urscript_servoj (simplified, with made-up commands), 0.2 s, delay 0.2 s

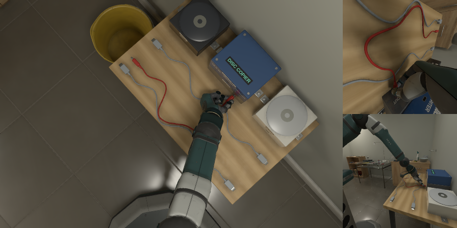R joints 90 47 96 -5 -91, 23 -658 26, -60 -53 -59, 80 -40 -46, 0, tips 17 36 124, 16 56 126, 6 45 63. Torso joints 587. Base. Camera 135 -430 1373, 3 -9 -100, -94 -35 1
servoj([1.5758, 0.8236, 1.6796, -0.0862, -1.5839])
rq_move(255)
set_thumb([0.017, 0.036, 0.124])
set_index([0.016, 0.056, 0.126])
set_middle([0.006, 0.045, 0.063])
set_torso([0.587])
set_base([0.000, 0.000, 0.0000])

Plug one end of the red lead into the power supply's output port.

servoj([1.5836, 0.8230, 1.6647, -0.0758, -1.5904])
set_thumb([0.016, 0.059, 0.115])
set_index([0.021, 0.032, 0.115])
set_middle([0.006, 0.045, 0.062])
set_base([0.000, 0.000, 0.0003])
